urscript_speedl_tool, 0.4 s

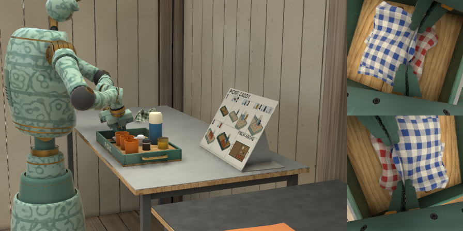R -220 510 2122, 17 96 22, 91 -24 34, 4. L -255 509 2204, 34 92 -22, -87 22 -44, 2. Base. Camera 556, 0 19 98, 100 0 0

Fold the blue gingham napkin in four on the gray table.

speedl(in_tool([0.000, -0.016, -0.010, 0.05, -0.01, 0.01]), a=5) # right
rq_move(199) # right
speedl(in_tool([0.002, 0.017, -0.008, -0.04, 0.00, 0.00]), a=5) # left
rq_move(195) # left
set_base([0.000, 0.000, 0.000])
